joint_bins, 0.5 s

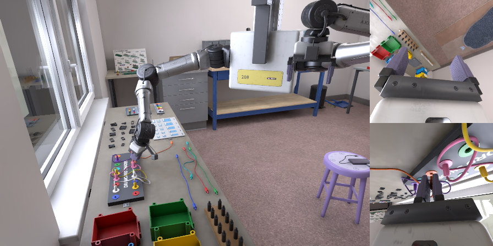R joints 71 58 -111 89 54 -71 136, 474 -484 54, 2 -46 -89, 100 5 0, 10. L joints 107 51 -83 117 109 -103 69, 430 221 482, 0 0 -100, 0 100 0, 94. Torso joints 355. Base. Camera 1225 250 634, -80 -47 -37, -49 87 -4

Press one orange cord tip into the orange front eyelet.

121 125 128 123 125 133 131 0 128 128 128 128 128 128 128 255 128 128 128 128
